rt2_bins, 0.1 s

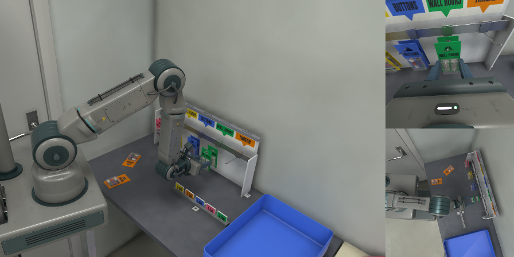R 623 44 131, 91 29 -30, 30 -95 0, 44. Base. Camera -15 -847 906, 47 73 -50, 86 -50 8

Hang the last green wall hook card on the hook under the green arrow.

0 134 130 127 129 124 128 158 128 128 128
